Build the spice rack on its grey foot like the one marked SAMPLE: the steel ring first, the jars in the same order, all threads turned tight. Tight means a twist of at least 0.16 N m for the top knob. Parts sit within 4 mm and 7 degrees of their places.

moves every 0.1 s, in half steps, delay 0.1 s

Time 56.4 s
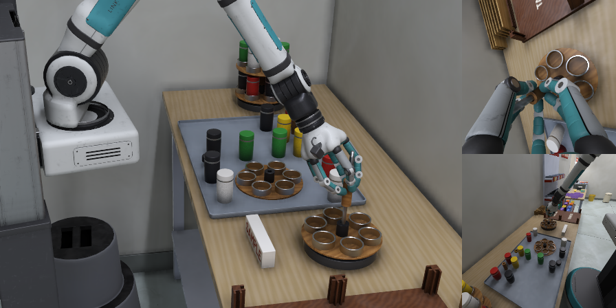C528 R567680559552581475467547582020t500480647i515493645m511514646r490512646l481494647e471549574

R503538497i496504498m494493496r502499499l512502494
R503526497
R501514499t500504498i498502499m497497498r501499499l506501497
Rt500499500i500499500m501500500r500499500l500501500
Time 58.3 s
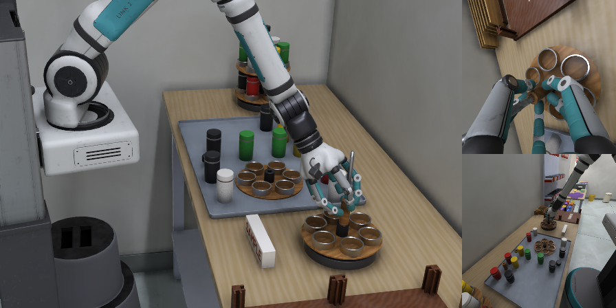C528 R568690559553581474467547582029t500477646i521493647m514518647r487518647l478493647e478555574

R499438499
R499416499
R497402500
R497398500
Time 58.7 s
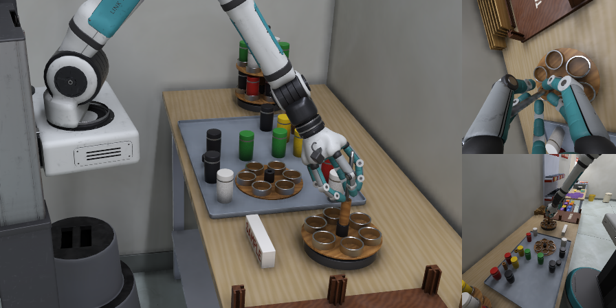C528 R568678558553581474467548582030t500477646i522493647m514518647r487518647l478493647e470549574

R499396499t500497501i504499500m502503500r498503500l497499500
R499394499t500493501i507498500m504506500r495506500l493498500
R499392504t500490500i510497500m506508500r494509500l490497500
R498394514t500491500i509497500m506508500r494508500l491497500
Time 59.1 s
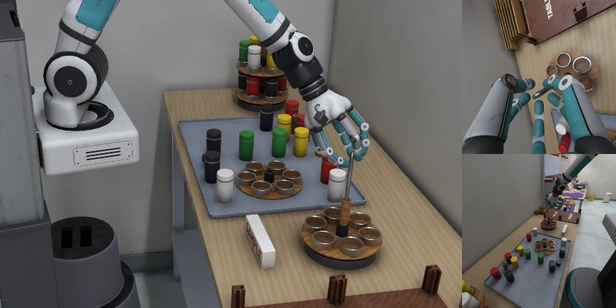C528 R568656558553581474467548582035t500474647i524492647m515521646r485520647l476492647e455541574

R495416536501500501500
R491454567504500504500m502503500
R489492590507498507500
R490516601507498507500
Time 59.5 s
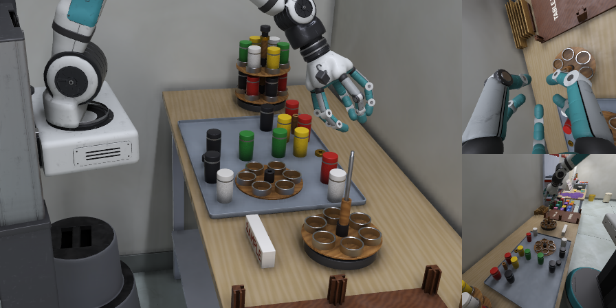C528 R567639566552582476466546582053t500465647i533489647m521528646r480528647l467489647e446538576

R490530601507498507500
R487532601507498507500
R487532598507498507500
R487532598507500507500
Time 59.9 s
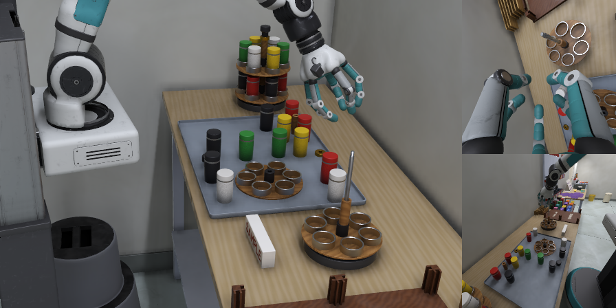C528 R565644588548585480463540584054t500465647i533489647m521528647r480528647l467489647e449539581

R488532600507500507500
R487532601509498505500
R488530600509498505500
R487530598509498505500
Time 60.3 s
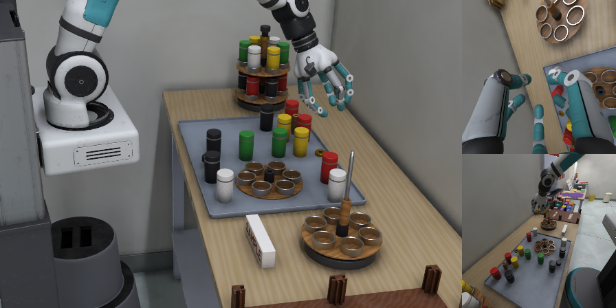C528 R563652610544588485461534586054t500465647i533489647m521528647r480528647l467489647e455542588

R488530600507498507500
R488532600507498507500
R489532598509498505500
R488530597509498505500
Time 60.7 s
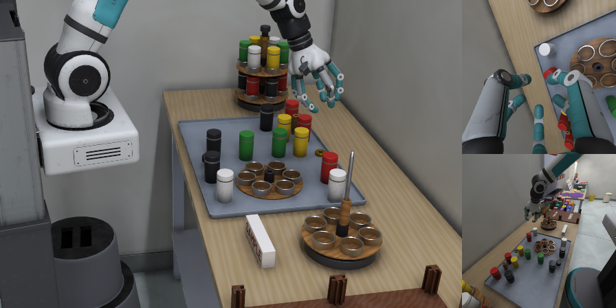C528 R561659632540591490459528587054t500465647i533489647m521528647r480528647l467489647e460547597

R487530598507498507500
R488530600507498507500
R488530600509498505500
R488530597509498505500
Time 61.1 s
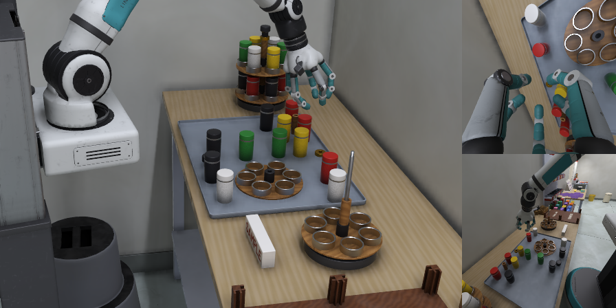C528 R558666654536593495457522588054t500465647i533489647m521528647r480528647l467489647e465553607

R488532597510498507500
R488532600510498507500
R488530600507498507500
R489530598507498507500
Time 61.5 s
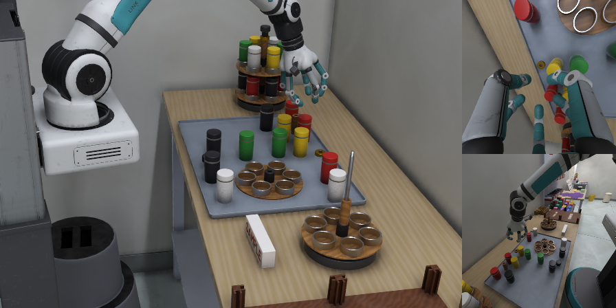C528 R556673676532595501455514588054t500465647i533489647m521528647r480528647l467489647e469562617

R489530598509498505500
R488530597509498505500
R487530598509500505500
R488530597509500505500
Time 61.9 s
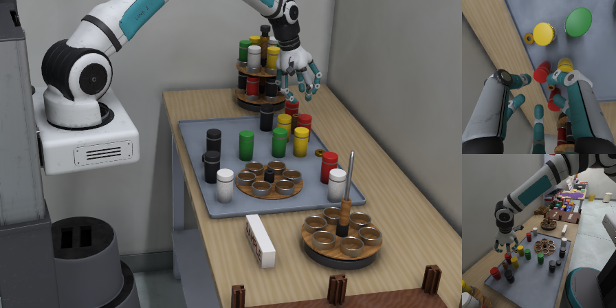C528 R554680698528596506454508588054t500465647i533489647m521528647r480528647l467489647e473575628

R489528590507498504500
R490522577507498504500
R492516560
R494512543504500504500
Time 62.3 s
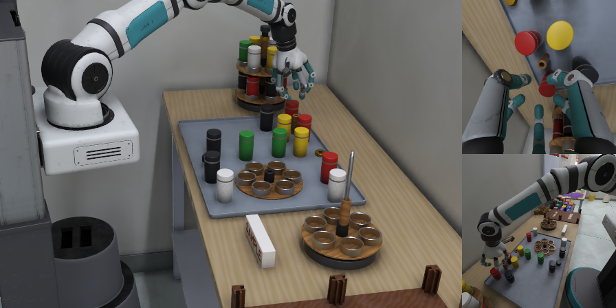C528 R552686718524596510453502588054t500465647i533489647m521528647r480528647l467489647e474592638

R497508527
hold
hold
hold
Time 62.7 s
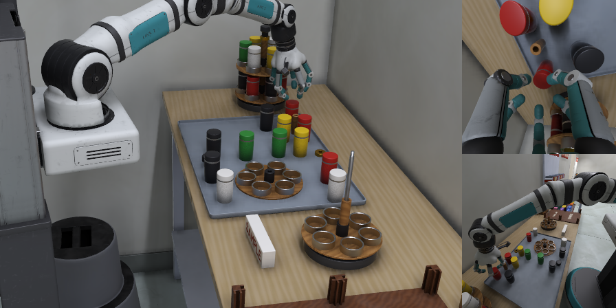C528 R551689725522597512453500588054t500465647i533489647m521528647r480528647l467489647e475601641

hold
hold
R500496494
hold
hold
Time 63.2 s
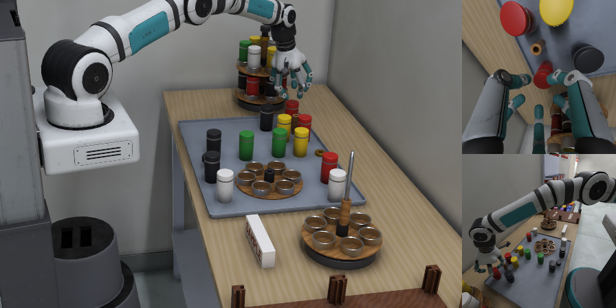C528 R552688725522597512453500588054t500465647i533489647m521528647r480528647l467489647e475600641

hold
R498512496
R498528496501498499500
R497540494
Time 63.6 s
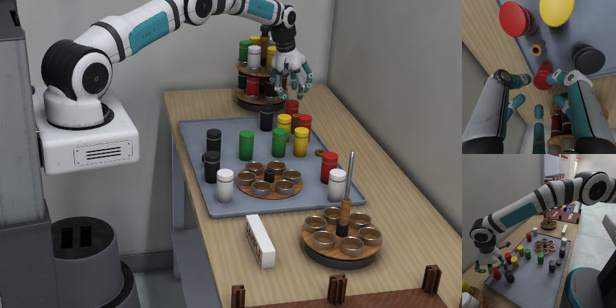C528 R552692724523597512453500588054t500465647i533489647m521528647r480528647l467489647e475601641

R496540496t500503500i498501500m499499500r501499500l503501500
R497534497t500506500i495502500m497496500r503496500l506502500
R497524497
R498510496t500504500i495502500m497496500r503496500
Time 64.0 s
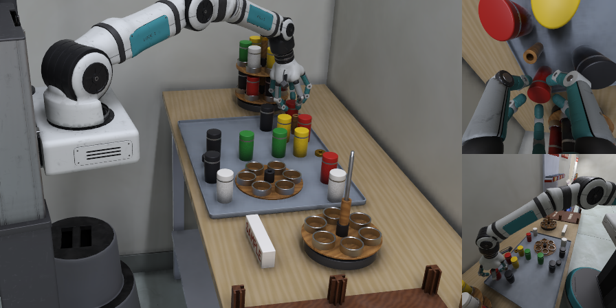C528 R551699724523597512452500588048t500469647i531490647m519526647r481526647l470490647e476604641

Rt500503499i497501499m498498499r502497499l504501499
Rt500507497i491503497m495493497r505493497l510503496
Rt500502500i498500500m499499500r501499500l502501500
Rt500499500i500499500m500501500l501500500
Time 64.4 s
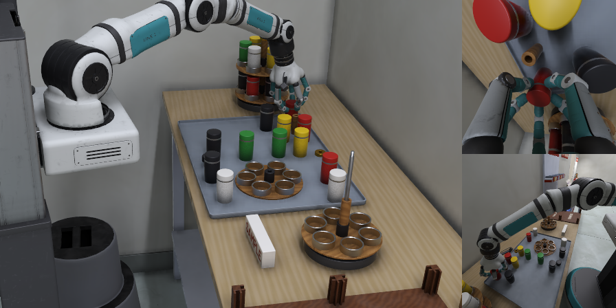C528 R551700724523597513452500588039t500474646i527492646m517523646r484522646l474492646e476605641

Rt500504499i492502497m496494498r504494498l508503497
Rt500511495i484505493m491487493r510487493l517505492
Rt500515493i480507489m488483490r512483489l521507488
hold
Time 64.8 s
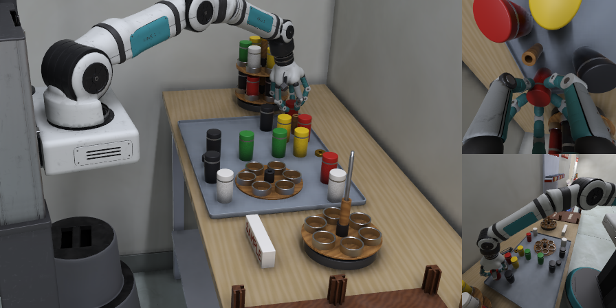C528 R551700724523597513452500588037t500474646i526492646m516522646r484522646l475492646e476605641

Rt500513494i481506490l519506490
Rr511485491
hold
R497494497
R498478496
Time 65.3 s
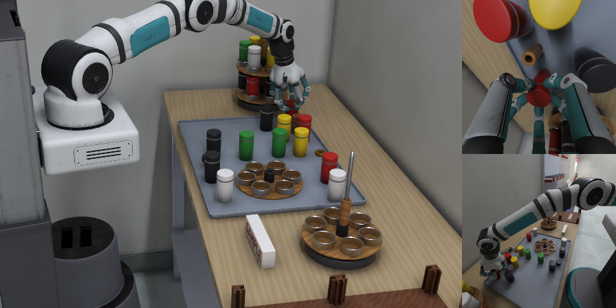C528 R551700724523597513452500588036t500475646i525492646m516522645r485521645l476492646e476605641

R498454496
R499426489
R500408476
R503406455500504500500
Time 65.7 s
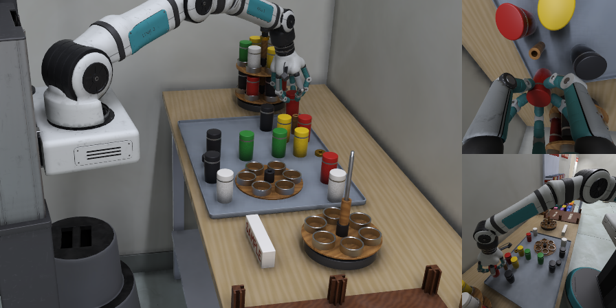C528 R551686722523596513452500588036t500475646i525492646m516522645r485521645l476492646e474594639

R505418435501508501500
R508440416500512503500
R509460403499514501500
R509482395499516501500
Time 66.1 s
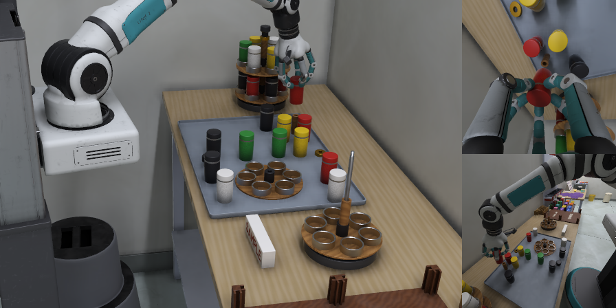C528 R553674709523597512458499591036t500475646i525492646m516522645r485521645l476492646e473580632

R509494392499516501500
R509498392499514501500
R510498393499514501500
R510500393499514501500
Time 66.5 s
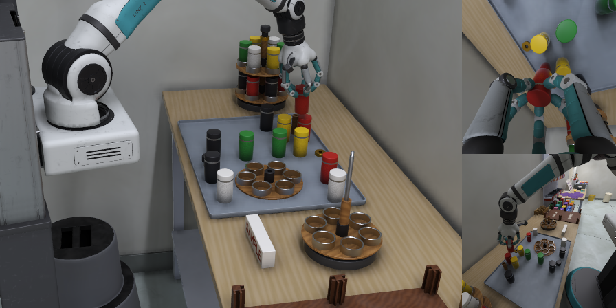C528 R555673686524597509468499595036t500475646i525492646m516522645r485521645l476492646e472567621

R510500390499514501500
R509500392499514501500
R509500392499514501500
R510500393500514500500
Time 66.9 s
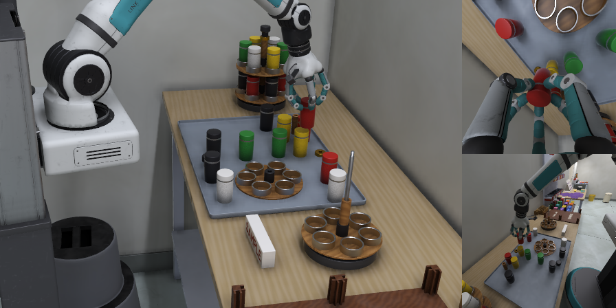C528 R557674664523597506478499598036t500475646i525492646m516522645r485521645l476492646e471559611

R510500393500514500500
R510500393499512501500
R510500393500512503500
R510500393500514503500
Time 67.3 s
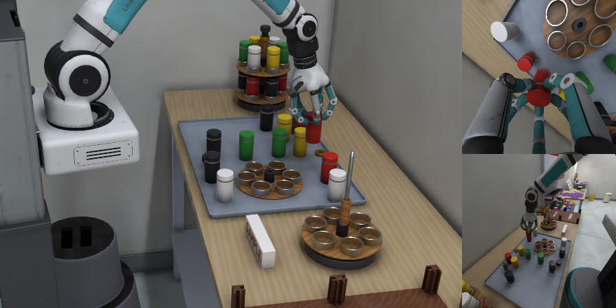C528 R559674641523597504488499599036t500475646i525492646m516522645r485521645l476492646e470554601

R509500392499514501500
R509500392499514501500
R510500393499514501500
R510500393500514500500
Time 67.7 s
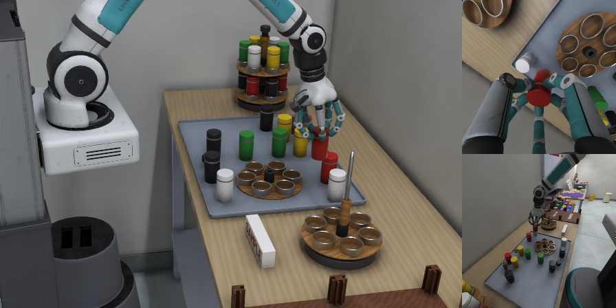C528 R561675618522598502498499600036t500475646i525492646m516522645r485521645l476492646e470552592

R510500393500514500500
R509500392499514501500
R510500393499514501500
R510500396499514501500
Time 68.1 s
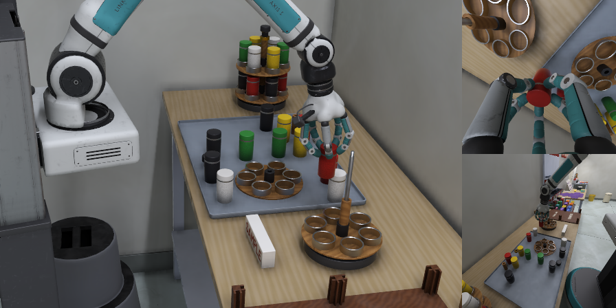C528 R563676596521598500508499600036t500475646i525492646m516522645r485521645l476492646e471550584

R509502400497514500500
R507510415497512500500
R504520436500508500500
R502528462500504500500
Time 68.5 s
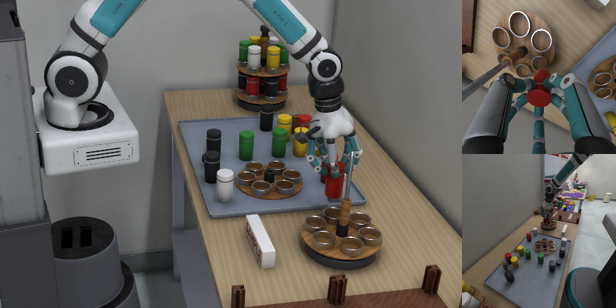C528 R564677576520598497517499599036t500475646i525492646m516522645r485521645l476492646e473551576

R501528484
R498516496
R497504500t500513493m488485490r510486492l518507491
hold
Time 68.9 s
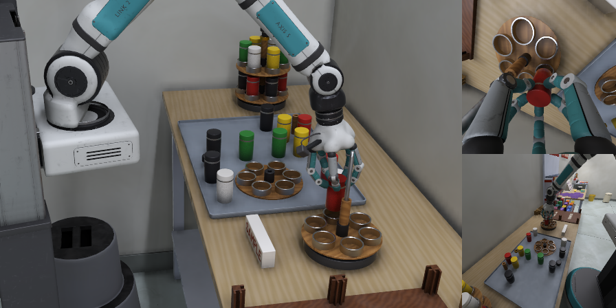C528 R565683573520598497518499598036t500475646i525492646m516522645r485521645l476492646e476553574

hold
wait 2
R499496501
hold
hold
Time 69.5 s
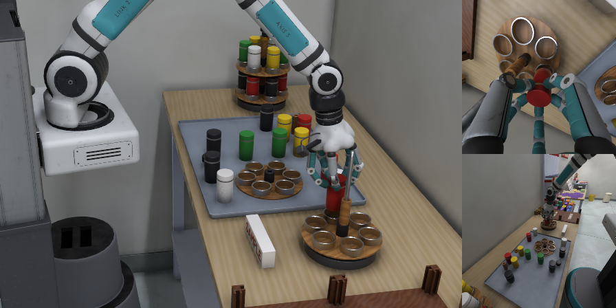C528 R565682573520598497518499598036t500475645i525492646m515522645r485521646l476492646e476553575

R497498500
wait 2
R499512499
R499528499
R499534499
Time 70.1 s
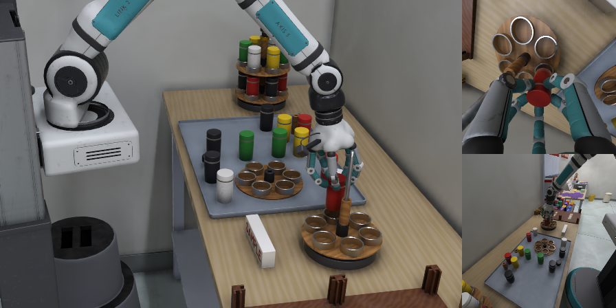C528 R565683573520598497518499598036t500475645i525492646m515522645r485521646l476492646e476554575

R500528500
R500520500501500499500
R497514500t500510496i485504493m491488494r508489494l514505494
R496506499t500503499i495501498m497496498r503496498l505502498
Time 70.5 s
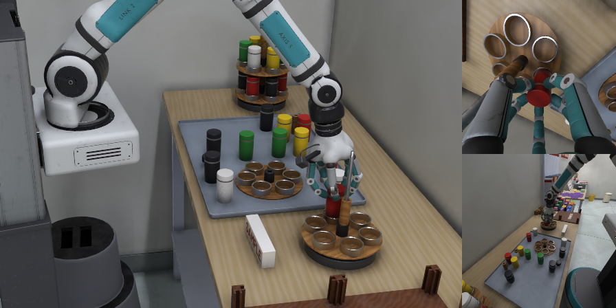C528 R565690573521598497518499598036t500475645i525492646m515522645r485521646l476492646e480557575

Rt500499500i501500500m500501500r500501500l499500500
R499500499
Rt500499500m500500499r499500500
Ri501500500m500500499r499500500l500500499
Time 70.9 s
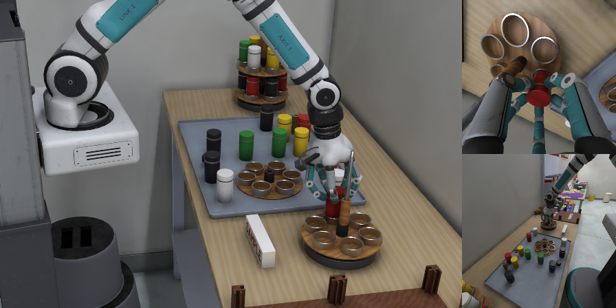C528 R565691573521598497518499598040t500473646i527492646m516524646r484523646l474492646e480557575

Rt500497500i502499500m502502500r498502500l498499500
Rt500496500i504498500m502503500r498503500l496499500
Ri503499500
Rt500497500i502499500l497499500
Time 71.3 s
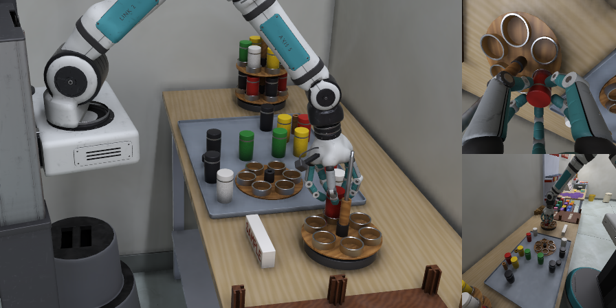C528 R565691573521598497518499598045t500470646i529490646m518526645r482525646l471491646e480557575

Rm501500501l498499500
Rt500498500i501500500m501500501r499501500
Rt500498501
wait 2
R496476502i501499500m500501500r500501500l499499500
R489454506
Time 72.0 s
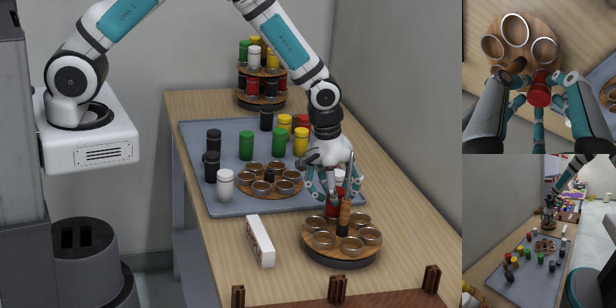C528 R565691573521598497518499598051t500466647i531490646m519527646r480527646l469490646e480557575

R464448524500494503500
R439458544500488506500
R422480559499486507500
R414500565499486507500
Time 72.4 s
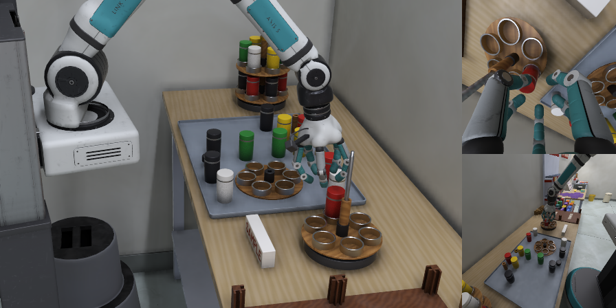C528 R556681580519598498513499599051t500466647i532489646m519527646r480527646l468489646e472550576

R410512567500484508500
R410512567500484508500
R411512565500484508500
R411512565500484508500
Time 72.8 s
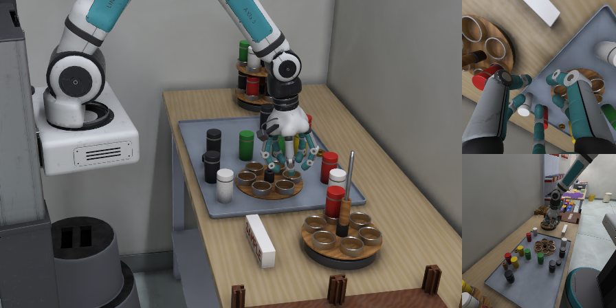C528 R537684595513599499502500600051t500466647i532489646m519527646r480528646l468489646e464546582

R411512565500484508500
R411510565499484507500
R410512567500484508500
R410512567500484508500
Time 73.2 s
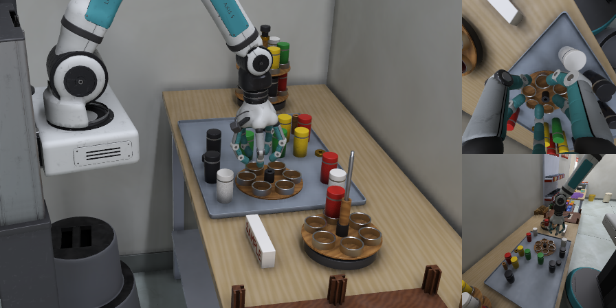C528 R519687610508600500490501599051t500466647i532489646m519527646r480528646l468489646e457543587

R413512564500484508500
R417510562500484508500
R425510556500486508500
R436508547500488506500
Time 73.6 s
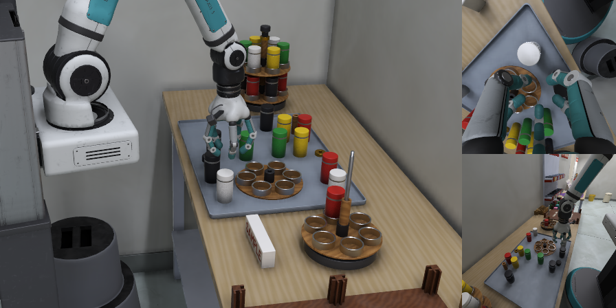C528 R501689624503600500478501598051t500466647i532489646m519527646r480528646l468489646e452542593

R452506535502492504500
R467502521502494504500
R483500509
hold
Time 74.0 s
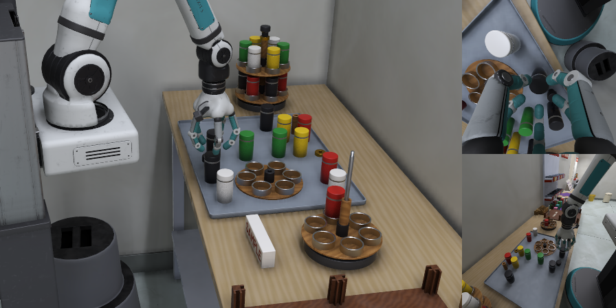C528 R492691631500600500472500596051t500466647i532489646m520528646r480528646l468489646e449542597

hold
hold
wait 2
R498500496
hold
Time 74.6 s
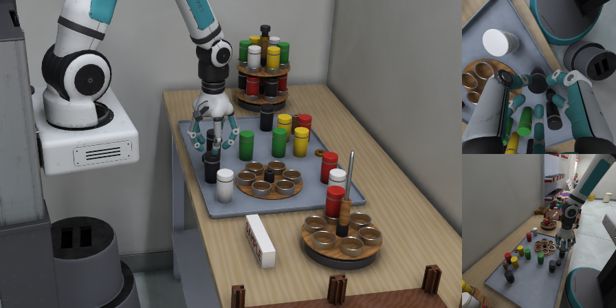C528 R491691631500600500473500596051t500466647i532489646m520527646r480528646l468489646e449542597

hold
R500498497
hold
R500500497
R500516497
R501530496t500502500i499501500m500499500r500499500l501501500
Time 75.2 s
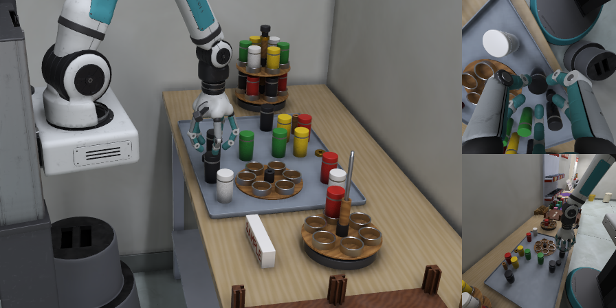C528 R492691631500600500473500596051t500466647i532489646m519528646r480528646l468489646e449542597

R501534496t500505500i496502500m498496500r502496500l504502500
R501528496t500505500
R501516496t500505500i496501500m497496500r502497500l504501500
Rt500501500i499500500m499499500l501500500
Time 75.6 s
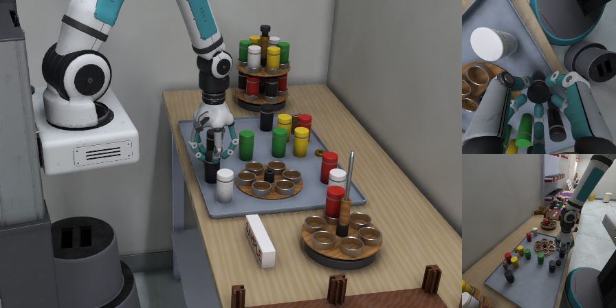C528 R492698631499600500472500596044t500471647i529491646m518524646r482525646l471491646e454545601

Rt500505498i495502498m496495498r504495498l506502498
R499498499t500502500i499500500m499499500r501500500l501500500
Rt500505500i497501500m498497500r502498500l503501500
Rt500499500i501499501m500501500r499501501l499500501
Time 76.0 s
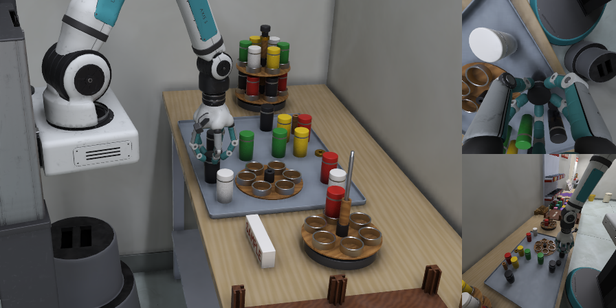C528 R492698631500600500473500596039t500473647i527491646m516522646r484523646l474491646e455545601

Rt500505497i493502497m495493496r504493497l507502497
Rt500511494i486505493m490487492r509487493l515505493
Rt500515493i481506490m488483490r512483490l519506490
Ri483506491
hold
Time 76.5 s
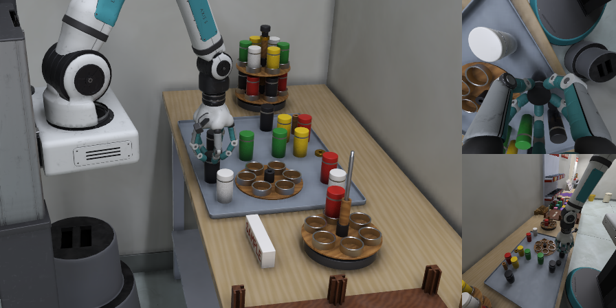C528 R492699631500600500472500596035t500475646i524492645m515521645r485521645l476492645e455546601

hold
R500476497
R501452496
R505426488
R513410480
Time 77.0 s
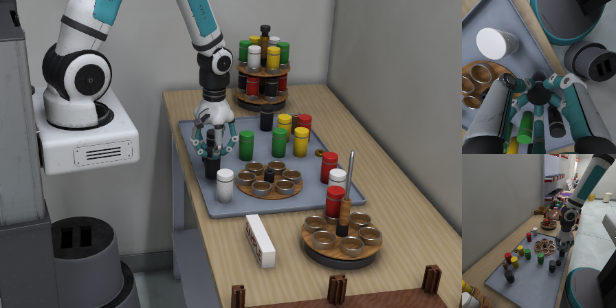C528 R492694631500600500472500596035t500475646i524492645m515521645r485521645l476492645e452543599

R531410463499498499500
R547424448
R560452433500498500500
R570476426500496500500
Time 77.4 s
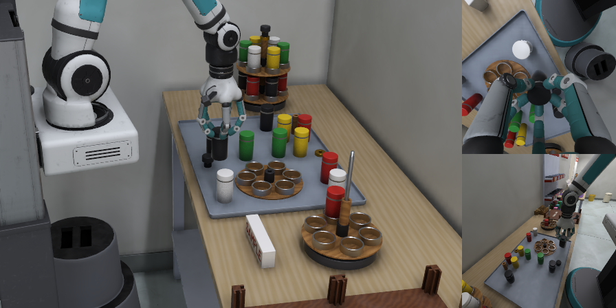C528 R498676623500600500472500596035t500475646i524492645m515521645r485521645l476492645e441537587

R574496421499496499500
R574506418497496497500
R572512417499496499500
R574510418500496497500
